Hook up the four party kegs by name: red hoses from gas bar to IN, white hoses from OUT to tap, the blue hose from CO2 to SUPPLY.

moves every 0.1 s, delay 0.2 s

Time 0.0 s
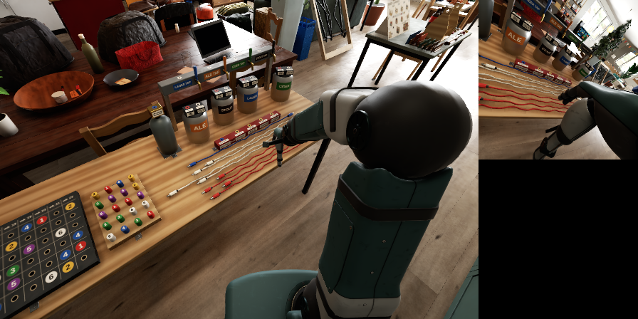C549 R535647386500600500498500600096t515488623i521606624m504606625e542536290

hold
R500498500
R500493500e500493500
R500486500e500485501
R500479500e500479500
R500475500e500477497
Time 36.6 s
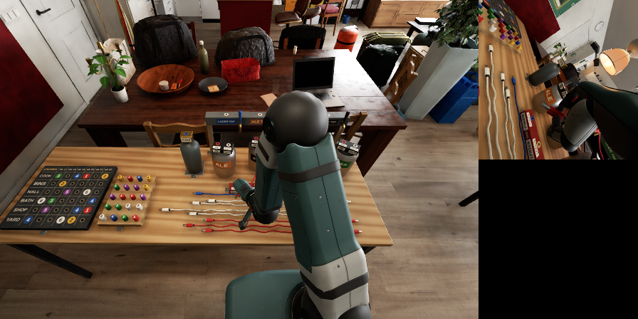C549 R507681366510589543443469576002t518535605i519558607m506545562e525553314

R545477530508504488500
R544478530508504488500
R543480532508503487500
R542482534507503486500
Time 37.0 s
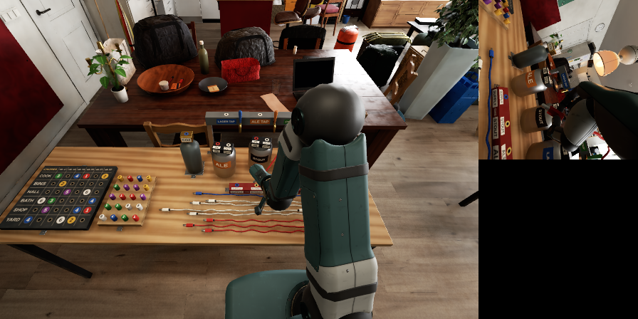C549 R526671379527581553442470576002t518535605i519558607m506545562e534549312

R541486538507502486500
R538489541507501485500
R535494545506500485500
R531498547506500485500
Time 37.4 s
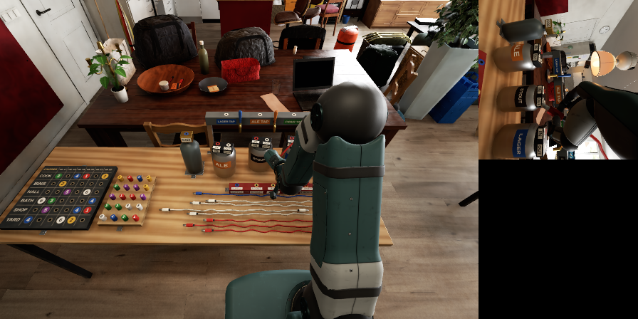C549 R542664395543568559438474574002t518535605i519558607m506545562e541550314

R528503549506499485500
R525506551506499485500
R522508552505498485500
R520509553505498485500
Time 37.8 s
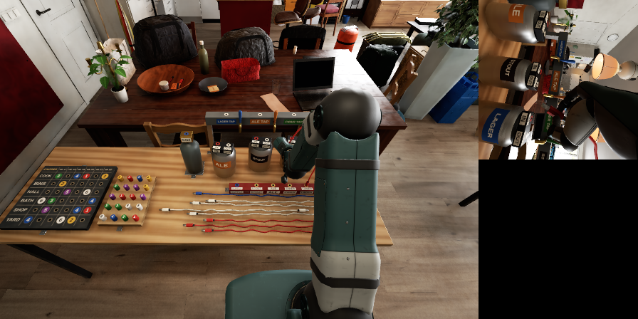C549 R555664416556552565433483572002t518535605i519558607m506545562e545559323

R519510553505498485500
R519511552505498486500
R517514546504499487500
R513516538503499489500
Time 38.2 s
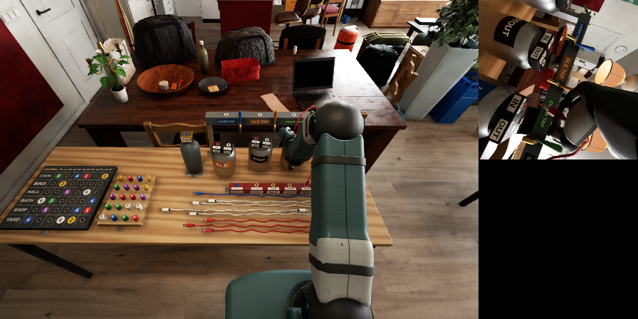C549 R564667438564535569429493570002t518535605i519558607m506545562e549574333

R506517523502499494500
R501515509
R498510501t503521487i505479485
R498504500t502517490i504482488m500500499
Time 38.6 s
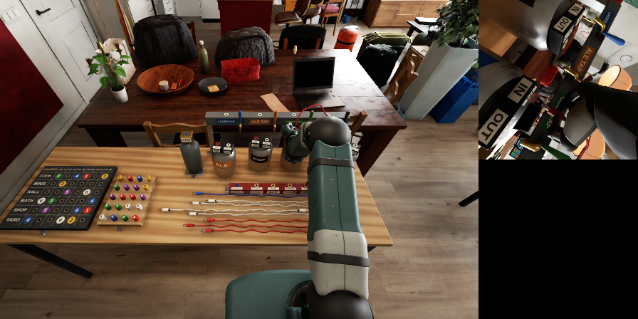C549 R568674448566526570428498569002t518535605i519558607m506545562e550586339

Rt501514493i503485491m500501498
R499501500t501510496i502489494
Rt501509496m501500500
Rt501510495m500499501
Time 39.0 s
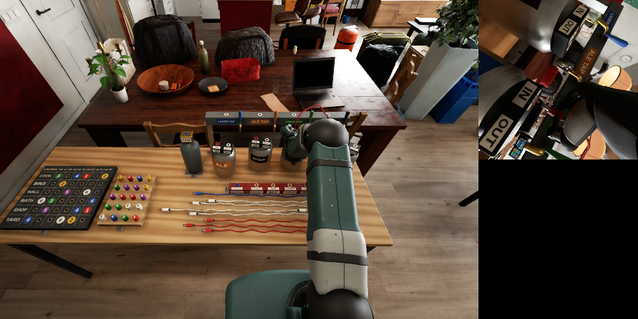C549 R568675449566526570428498569003t518534606i518558607m506546561e550587339

R500500500500500499500
hold
R500502500500500500500
R500506499
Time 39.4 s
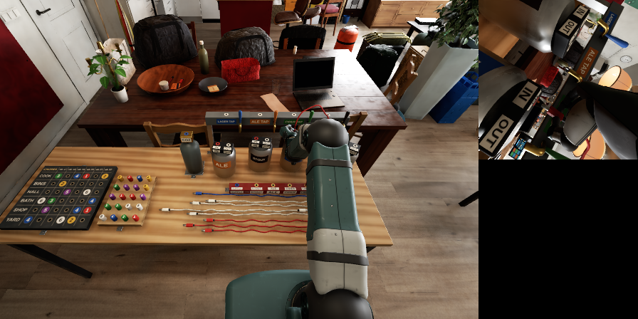C549 R568675449566526570427498569003t518534606i518558607m506545562e550587339

R501509499
R501509500
R500507500501500499500
R499505499503499497500
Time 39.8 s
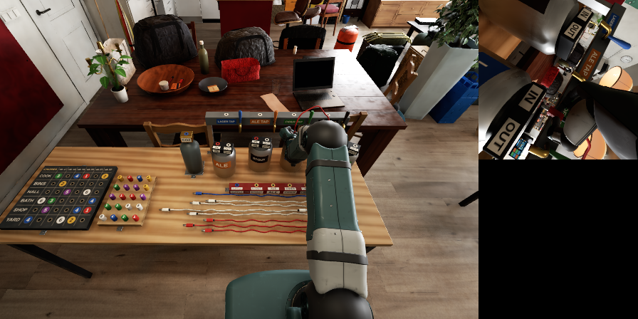C549 R568678448566526570428498569003t518534606i518558607m506545562e550589340

R499506498503499496500
R499509499t502512494i503488493m500500501
R500511499t502514492i503485491
Rt502517491i502483489
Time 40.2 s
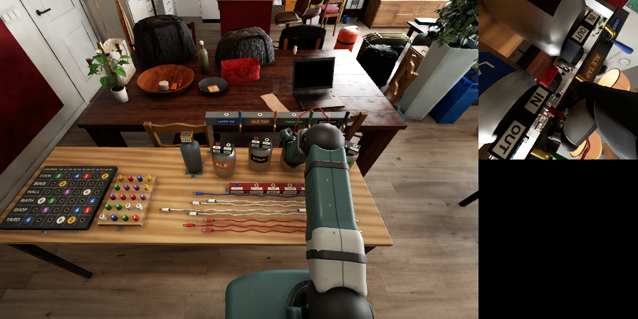C549 R568679449567521572427499568003t518534606i520558608m506545562e550592341

Rt503519489i500481486
Rt504521488i502479485
Rt505523486i505477484
hold
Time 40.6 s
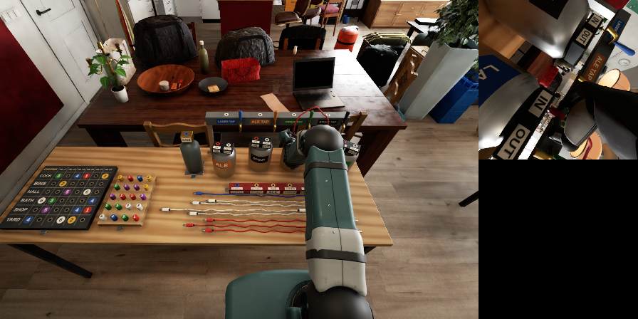C549 R568681448567521572427499568002t517535605i519558607m506545563e550593342

Rt503517491i503483490
R500502500t501505498i501494498
R501500500499500500500t500499500i500501500
R501497501497500502500t500496500i500503499
R501494501495501504500t500496499i500503499
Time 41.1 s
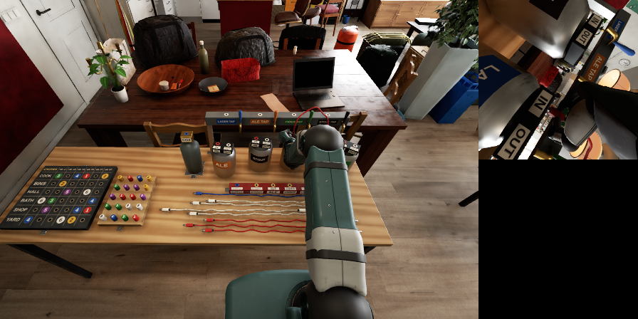C549 R568681448567522571427499568004t516534606i518560608m506545563e550593341

R500489501495501505500
R500487500494501505500t500499500
R500489500494501505500i500502500m500499503
R501492501495501505500t501500501m500498507
